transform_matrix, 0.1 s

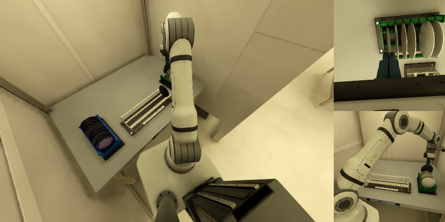R 665 -245 170, 0 0 -100, -94 -34 0, 0. Camera -14 117 682, 48 -25 -84, -46 -89 0
matrix: 0.338 -0.941 0.001 0.665 -0.941 -0.338 0.003 -0.245 -0.003 -0.002 -1.000 0.170; gripper: 0.000

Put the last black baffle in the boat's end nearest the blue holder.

matrix: 0.351 -0.936 0.001 0.663 -0.936 -0.351 0.003 -0.241 -0.003 -0.002 -1.000 0.221
